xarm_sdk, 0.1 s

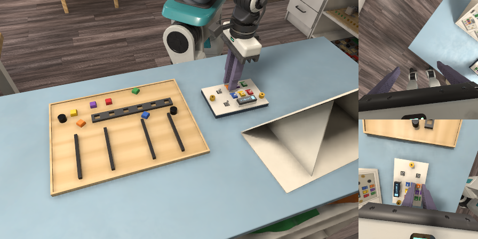R 252 -433 43, 0 0 -100, -68 73 0, 22. L 441 0 234, 0 0 -100, 0 -100 0, 128. Base. Camera 342 -1037 552, -25 60 -76, 91 41 3
right.set_servo_cartesian([251.6, -432.5, 42.5, 179.9, 0.1, -137.1])
right.set_gripper_position(145)
left.set_servo_cartesian([440.9, -0.4, 233.7, 180.0, 0.0, 0.1])
left.set_gripper_position(850)
base.move(0.0, 0.0, 0.0)

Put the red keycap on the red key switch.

right.set_servo_cartesian([244.4, -437.1, 63.5, 179.9, 0.1, -137.1])
right.set_gripper_position(185)
left.set_servo_cartesian([440.8, -0.3, 233.8, 180.0, 0.0, 0.1])
base.move(0.1, -0.1, 0.0)
